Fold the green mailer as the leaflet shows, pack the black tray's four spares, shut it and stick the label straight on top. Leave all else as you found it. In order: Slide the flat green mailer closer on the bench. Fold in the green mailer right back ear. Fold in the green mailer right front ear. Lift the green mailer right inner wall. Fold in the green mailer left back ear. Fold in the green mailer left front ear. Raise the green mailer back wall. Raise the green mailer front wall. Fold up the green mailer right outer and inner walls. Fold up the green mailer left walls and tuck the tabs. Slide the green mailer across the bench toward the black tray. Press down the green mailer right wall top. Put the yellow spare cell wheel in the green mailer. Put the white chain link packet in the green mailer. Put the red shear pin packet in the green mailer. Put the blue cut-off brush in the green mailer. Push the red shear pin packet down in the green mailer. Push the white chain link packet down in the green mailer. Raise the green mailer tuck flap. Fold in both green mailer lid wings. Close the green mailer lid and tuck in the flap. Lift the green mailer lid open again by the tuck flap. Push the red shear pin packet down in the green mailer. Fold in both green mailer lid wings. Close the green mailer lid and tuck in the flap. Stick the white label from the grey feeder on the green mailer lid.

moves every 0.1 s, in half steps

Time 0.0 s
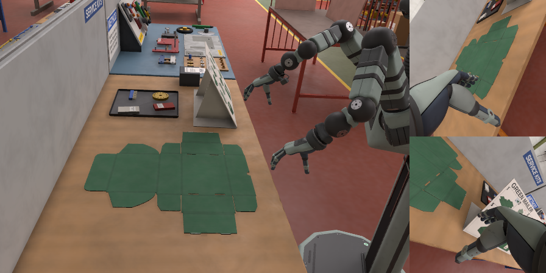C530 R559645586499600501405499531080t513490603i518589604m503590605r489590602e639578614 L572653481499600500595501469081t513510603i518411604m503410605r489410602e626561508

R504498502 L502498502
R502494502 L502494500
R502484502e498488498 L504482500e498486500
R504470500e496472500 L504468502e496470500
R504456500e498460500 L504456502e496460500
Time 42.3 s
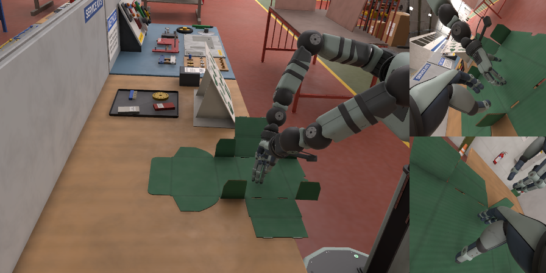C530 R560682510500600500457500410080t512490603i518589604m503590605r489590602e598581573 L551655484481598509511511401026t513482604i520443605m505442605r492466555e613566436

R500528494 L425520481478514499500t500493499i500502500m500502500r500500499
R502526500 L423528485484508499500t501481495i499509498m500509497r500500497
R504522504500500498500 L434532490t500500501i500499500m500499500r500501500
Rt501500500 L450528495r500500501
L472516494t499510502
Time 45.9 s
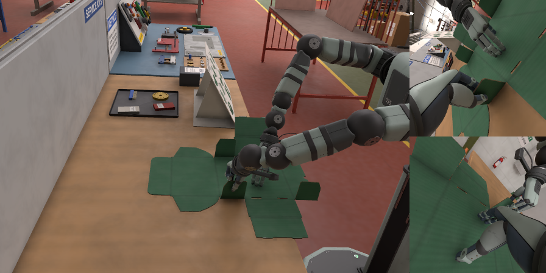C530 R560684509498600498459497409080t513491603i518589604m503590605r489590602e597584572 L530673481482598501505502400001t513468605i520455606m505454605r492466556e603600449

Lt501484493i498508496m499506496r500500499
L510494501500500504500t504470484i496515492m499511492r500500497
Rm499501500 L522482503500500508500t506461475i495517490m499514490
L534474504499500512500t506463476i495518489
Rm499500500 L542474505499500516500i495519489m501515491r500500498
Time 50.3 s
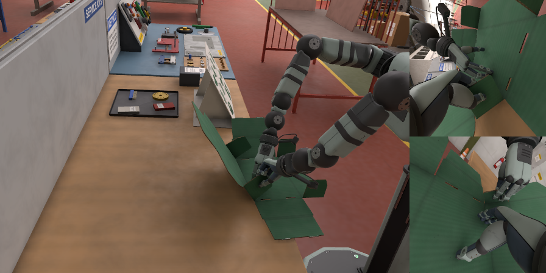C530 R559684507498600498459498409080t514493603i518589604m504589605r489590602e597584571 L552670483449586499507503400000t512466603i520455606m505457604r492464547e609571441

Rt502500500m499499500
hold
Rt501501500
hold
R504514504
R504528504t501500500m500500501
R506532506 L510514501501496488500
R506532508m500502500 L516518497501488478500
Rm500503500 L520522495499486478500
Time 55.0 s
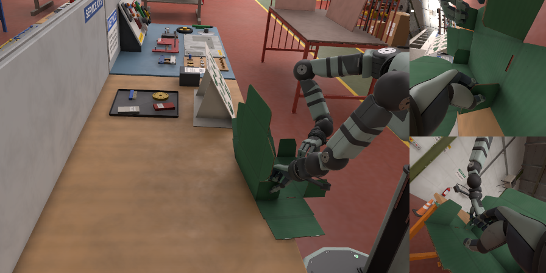C530 R599672513468570437449431449038t513514604i518565605m503566605r490566603e608617604 L562676483453588493518502402000t508467603i519457605m504458603r492464547e609571441

R554512497471508510500e565610516
R547540485479508509500e566608498
R534560472488504505500e561592488
R520568467e553572483
R494550470e527540482
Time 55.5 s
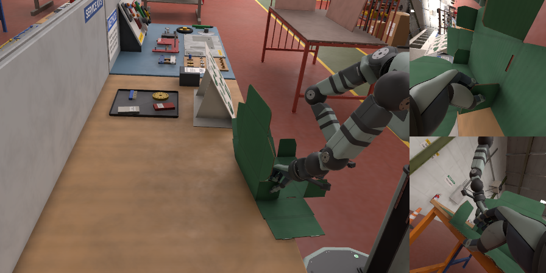C530 R608684507461559429451422462039t513513605i518565605m503566605r490566603e624643604 L562676483453588493518502402000t508467603i519457605m504458603r492464547e609571441

R471524474
R459504478
R459488482
R473466490500502494500
R482448497501506486500
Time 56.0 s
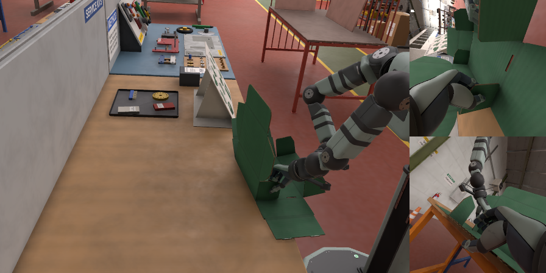C530 R600683502462560430449423462042t513511605i518565605m503566605r490566603e621642601 L562676483453588493518502402000t508467603i519457605m504458603r492464547e609571441

R482446499499508478500
R478452497500510470500t499504500
R472460496500512466500t499505499
R470466496500514464500t499506499
R470474496500514466500
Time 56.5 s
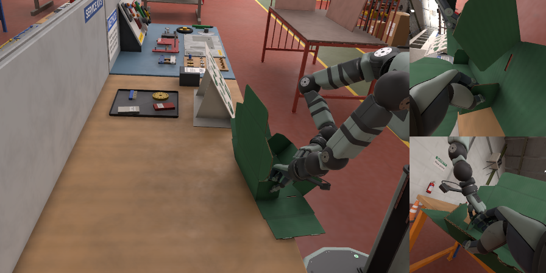C530 R594673502473569433426441468042t512511604i518565605m503566605r490566603e615633604 L562675483453588493518502402000t508467603i519457605m504458603r492464547e609571441

R466476494500512466500t500506500
R462482494500512464500
R458486494500512464500t501509500
R456488495500512466500t502511500
R458490497500512470500t503512500
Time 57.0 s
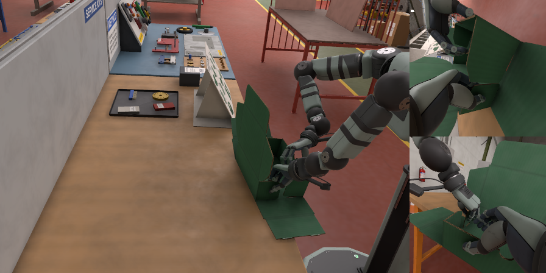C530 R583669501490576435407470479044t510509605i518565605m503566605r490566603e608618604 L562676483453588493518502402000t508467603i519457605m504458603r492464547e609571441

R474492498501508482500t504512499
R490494499500504494500t504512499
Rt504513499
hold
Rt504513498 L510518499498502496500
R500496500t504513498 L510518499496502506500
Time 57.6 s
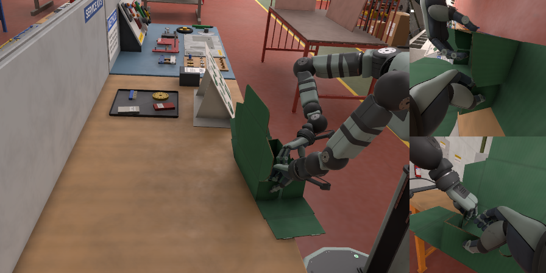C530 R581669501493576436405476482042t512511605i518565605m503566605r490566603e607615604 L562676483453588493518502402000t508467603i519457605m504458603r492464547e609571441

R504496500t504513498 L510520499495502518500
Rt504513498 L508520500495500524500
L506518500492500528500
Rt503510499 L504518500492502530500
L502518500492502530500
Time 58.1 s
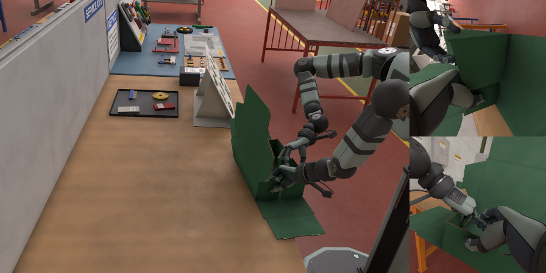C530 R582669501493576436405475482037t513516604i518565605m503566605r490566603e607615604 L562676483432573489518502402000t509467603i519457605m504458603r492464547e608577439

L502514502492500530500
Rt502507499 L504510502492500530500
L504508502492502530500m499515490
Rt501506499 L504506502492502526500
Rt501506499 L502508498493502518500
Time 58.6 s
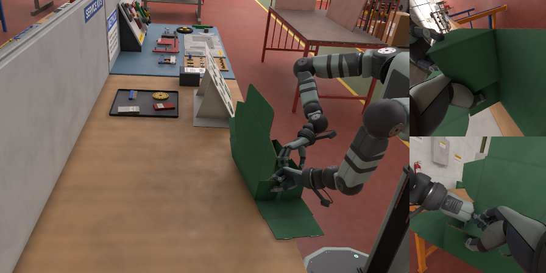C530 R582669501493576436405475482038t513515604i518565605m503566605r490566603e607615604 L561675484416552485518501402000t510467604i519457605m505458604r492464547e606588438

Rt501506499 L500510498
hold
hold
R509476513t501503500i500503500m500502500r500502500
R520456529t501498500i500506500m500506500r500506500e516480539
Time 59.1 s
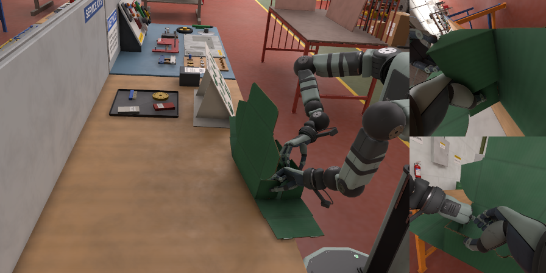C530 R583665503492576436405475482038t513516604i518567605m503567605r490567603e607614605 L562675483415551485518501402000t510467604i519457605m505458604r492464547e606589438

R527456554502498504500t501491501i500509500m500509500r500509500 L498510500
R532468576506494508500t499485500i500511500m500511500r500511499
R535484590509492513500t499485500i500510500m500510500r500509499 L494510500496504506500
R538502596511490519500 L490510499498508504500
R540510597513488521500r500503500 L486510499498510504500
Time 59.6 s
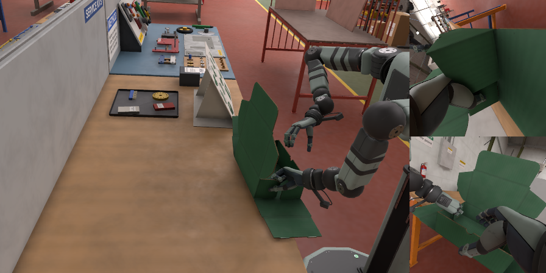C530 R592661526487580441410466474069t513499605i518580605m503580605r490580602e622609626 L561675484415551488515501401000t510467604i519457605m505458604r492464547e606589438

R538512596515488523500 L486510499498512506500t506464478i495517491
R538512596515486523500 L486512497498512506500
R536514594513486523500 L486512497498510504500
R523514584509480523500 L486512495496510504500
R508516573505474524500 L484512495498512506500
